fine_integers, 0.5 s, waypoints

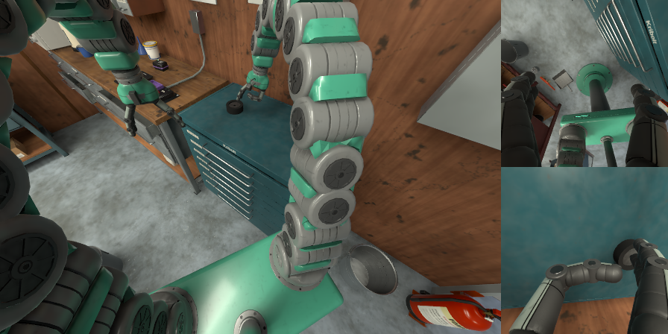R 650 -326 136, 16 10 -98, 77 61 18, 29, tips 0 28 105, 12 74 147, -12 74 147. L 529 67 222, 0 0 -100, -20 -98 0, 126, tips 0 75 145, 12 -74 147, -12 -74 147. Camera 18 -30 564, 56 -25 -79, -41 -91 0
64999,-32563,13609,13255,27258,2381,2856,0,2800,10531,1152,7366,14673,-1152,7366,14673,52904,6738,22151,-31253,3152,-18,12610,0,7515,14544,1152,-7410,14652,-1151,-7410,14652

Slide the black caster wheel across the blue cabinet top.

74775,-33785,8754,16980,24289,3433,2918,0,2805,10480,1151,7361,14675,-1151,7361,14675,52921,6721,22144,-31262,3159,0,12610,0,7515,14544,1152,-7410,14652,-1151,-7410,14652
